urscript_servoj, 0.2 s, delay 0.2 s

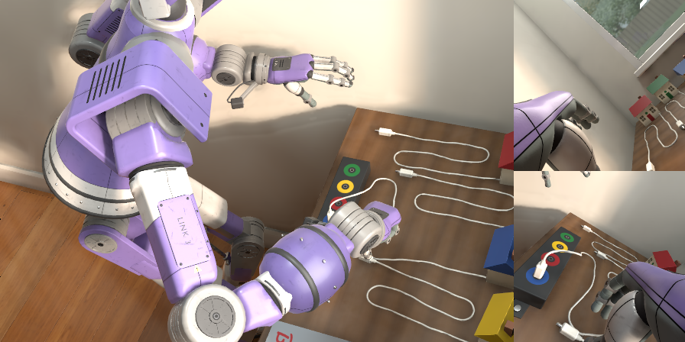R joints 49 62 -52 116 71 -46 -21, 389 -167 66, -3 2 -100, 47 88 0, 32, tips 15 24 124, 24 70 126, 6 70 125, -10 40 66. L joints -29 11 2 135 -2 0 1, 317 192 118, 70 2 -71, -70 21 -69, 96, tips 15 12 123, 21 -106 124, 4 -106 125, -13 -107 122. Torso joints 442. Base. Camera 383 -972 1260, -14 64 -76, 99 4 -15
servoj([0.8562, 1.0813, -0.9050, 2.0210, 1.2342, -0.8084, -0.3717]) # right
rq_move(171) # right
set_thumb([0.015, 0.024, 0.124]) # right
set_index([0.024, 0.070, 0.126]) # right
set_middle([0.006, 0.070, 0.125]) # right
set_ring([-0.010, 0.040, 0.066]) # right
servoj([-0.5074, 0.1894, 0.0325, 2.3538, -0.0336, 0.0059, 0.0137]) # left
rq_move(0) # left
set_thumb([0.015, 0.012, 0.123]) # left
set_index([0.021, -0.106, 0.124]) # left
set_middle([0.004, -0.106, 0.125]) # left
set_ring([-0.013, -0.107, 0.122]) # left
set_torso([0.442])
set_base([0.000, 0.000, 0.0000])

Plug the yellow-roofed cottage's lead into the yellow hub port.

servoj([0.7939, 1.0426, -0.9323, 1.9635, 1.1653, -0.7367, -0.3793]) # right
rq_move(222) # right
set_thumb([0.016, 0.039, 0.121]) # right
set_index([0.023, 0.062, 0.124]) # right
set_middle([0.006, 0.062, 0.123]) # right
set_ring([-0.010, 0.040, 0.063]) # right
set_base([0.000, 0.000, -0.0001])
